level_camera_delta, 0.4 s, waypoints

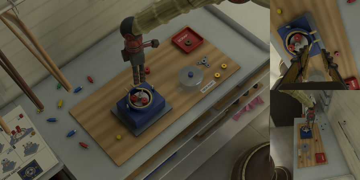R -81 1383 958, 1 100 0, -32 0 95, 34. Camera 1563, -5 84 54, 100 7 0

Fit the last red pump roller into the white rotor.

R529566613500468500500
